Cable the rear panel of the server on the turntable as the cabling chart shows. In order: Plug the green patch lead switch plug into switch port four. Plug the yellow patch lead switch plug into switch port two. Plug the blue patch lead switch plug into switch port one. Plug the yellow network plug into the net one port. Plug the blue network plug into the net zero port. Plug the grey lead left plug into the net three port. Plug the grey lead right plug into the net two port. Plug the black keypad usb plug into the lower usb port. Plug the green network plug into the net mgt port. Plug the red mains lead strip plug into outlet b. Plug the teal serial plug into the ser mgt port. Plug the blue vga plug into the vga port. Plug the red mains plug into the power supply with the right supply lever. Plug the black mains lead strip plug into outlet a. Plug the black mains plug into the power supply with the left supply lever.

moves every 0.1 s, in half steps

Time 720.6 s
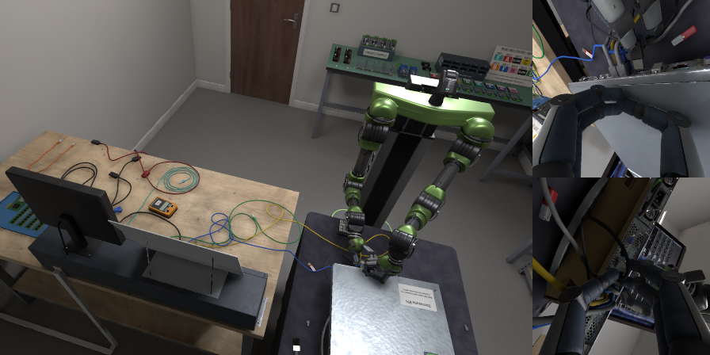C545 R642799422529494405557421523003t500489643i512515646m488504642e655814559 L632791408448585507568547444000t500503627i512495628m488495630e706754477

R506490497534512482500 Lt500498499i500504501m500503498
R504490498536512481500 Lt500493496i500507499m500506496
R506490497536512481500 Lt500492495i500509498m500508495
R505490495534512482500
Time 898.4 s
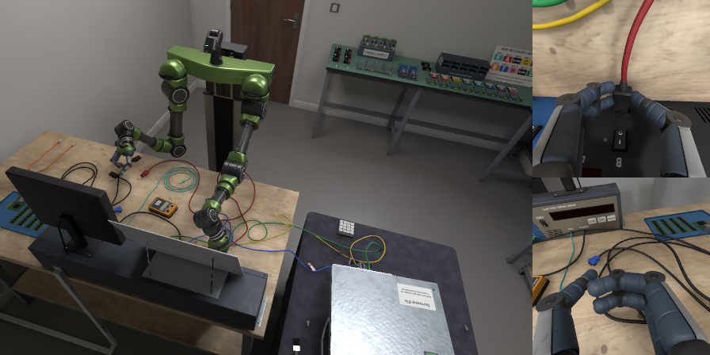C545 R334781530470542415406500533003t500458645i512479603m488478603e387814622 L472801420488598482593505464019t500520644i512483646m488484646e483760519

L499504494
hold
hold
L500498500
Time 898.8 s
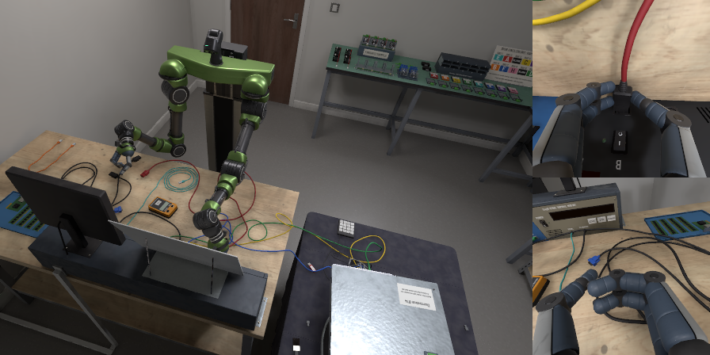C545 R334781530470542415406500533003t500458645i512479603m488478603e387814622 L472801419488598482593505464019t500520644i512483646m488484646e483759519

hold
hold
hold
L502500500
hold
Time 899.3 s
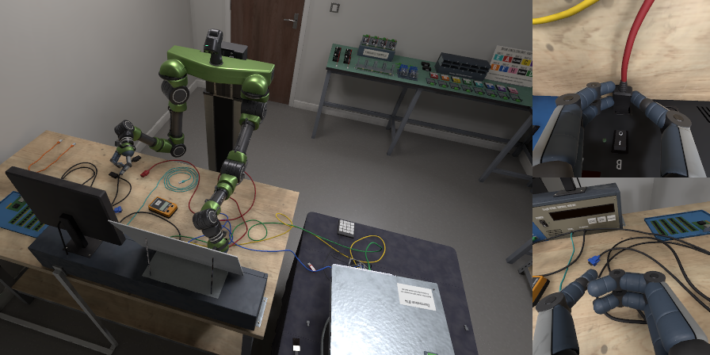C545 R334781530470542415406500533003t500458645i512479603m488478603e387814622 L472801419488598482593505464019t500520644i512483646m488484646e483758518

L502500500
L500500500
hold
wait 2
L502496500
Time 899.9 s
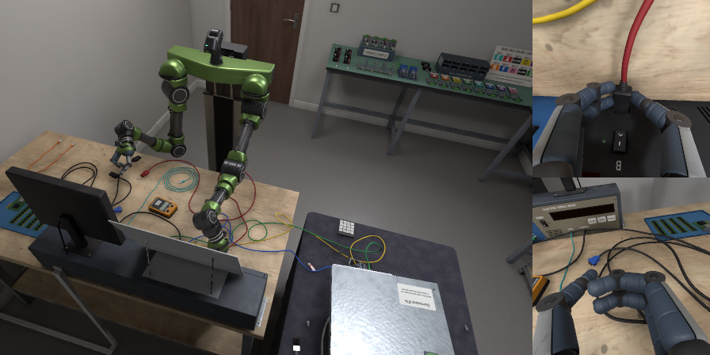C545 R334780530470542415406500533003t500458645i512479603m488478603e387814622 L472802419488598482593505464019t500520644i512483646m488484646e483758518

L504494500
L506490499
L508490499500500500500
L508490499
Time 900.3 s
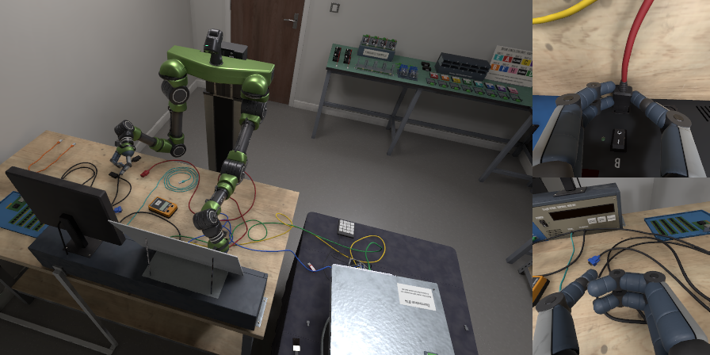C545 R334781530470542415406500533003t500458645i512479603m488478603e387814622 L472801419488598482593505464019t500520644i512483646m488484646e483757518

L506490499
L504496501494496501500
L502498502488492503500
L500500502487488508500
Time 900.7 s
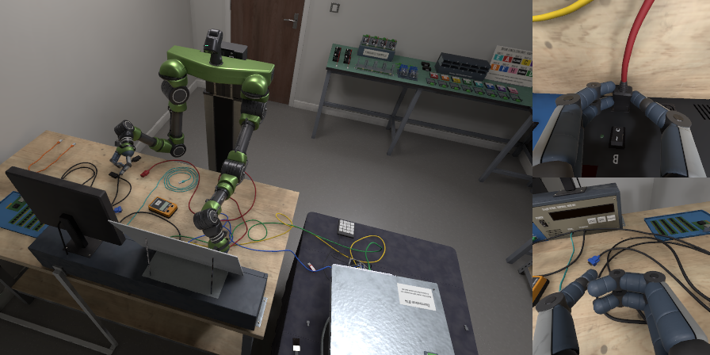C545 R334781530470542415406500533003t500458645i512479603m488478603e387814622 L472801418488597481594505465019t500520644i512483646m488483646e483759519

L498500502485486510500
L498502500487486508500
L498502500487488506500
L496502499490492501500
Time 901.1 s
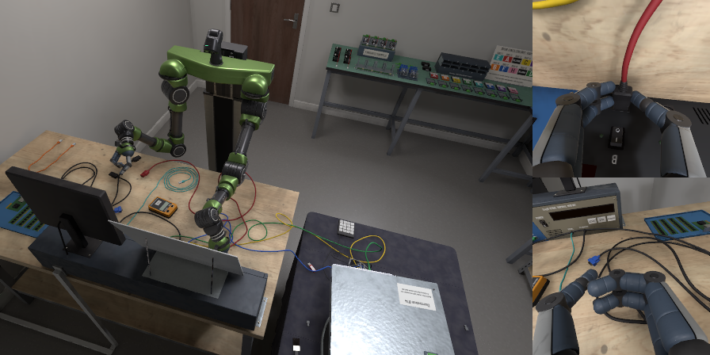C545 R334781530470542415406500533003t500458645i512479603m488478603e387814622 L472801418485595473596507471019t500520644i512484646m488483646e484763521

L498502498
L498500498496498499500
hold
hold
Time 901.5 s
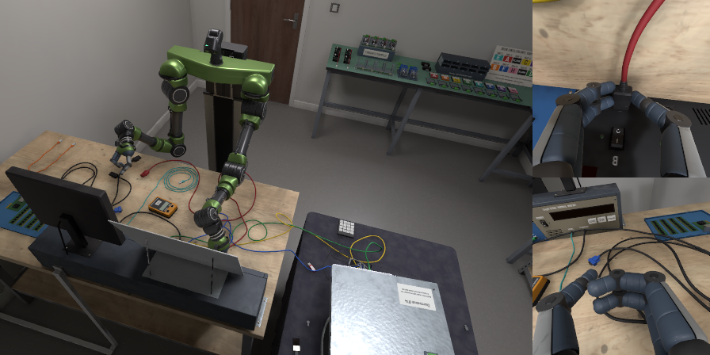C545 R334780530470542415406500533003t500458645i512479603m488478603e387814622 L471802418486595470596506473019t500520644i512484646m488484646e483764522

hold
L500500496
L497500492
L497500488
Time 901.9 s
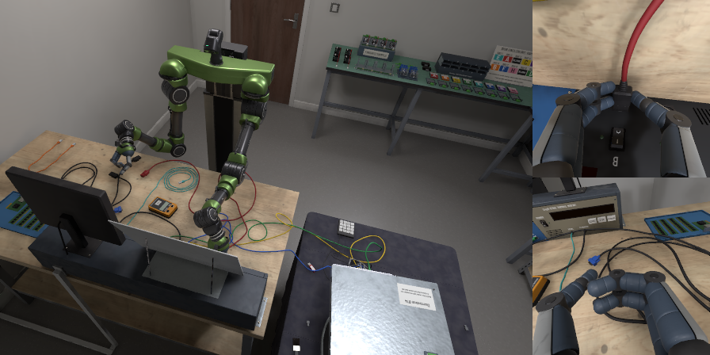C545 R334780530470542415406500533003t500458645i512479603m488478603e387814622 L471802418487595470596505473019t500520644i512483646m488484646e483764521

L496498486
L496500484
L496498486
L496498484
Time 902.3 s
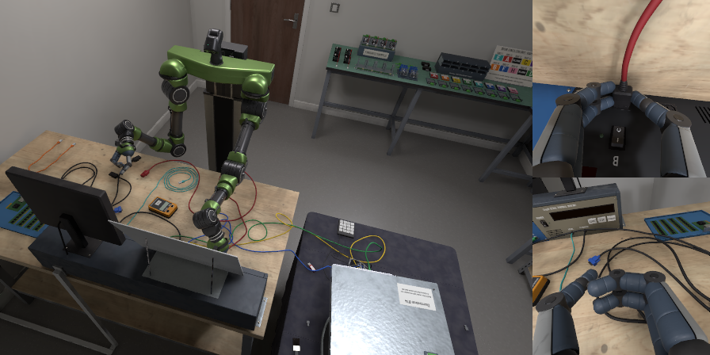C545 R334780531470542415406500533003t500458645i512479603m488478603e387814622 L471802416487595471596505473019t500520644i512483646m488484646e483761520

L496498482
L495500478t500469484i500526488m500524489
L493500477
L495500478
